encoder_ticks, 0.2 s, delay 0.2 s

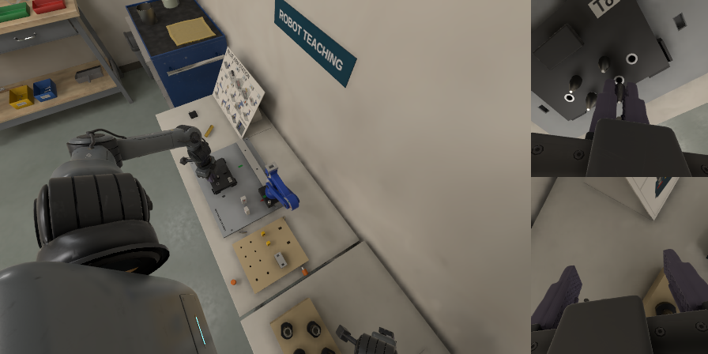R joints 13 40 -56 120 17 -103 90, 396 -228 974, 33 -38 -86, -77 -64 -1, 94. L joints -33 56 9 79 -58 -22 16, 196 600 814, -2 0 -100, -70 -72 1, 12. Torso joints 578. Base. Head 61 61. Camera 191 57 1693, 23 42 -88, 88 -48 0
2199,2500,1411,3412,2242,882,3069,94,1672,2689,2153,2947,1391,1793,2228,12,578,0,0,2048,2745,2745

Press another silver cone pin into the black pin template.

2199,2500,1411,3413,2242,881,3069,94,1680,2683,2145,2935,1402,1798,2215,0,578,0,0,2048,2744,2745
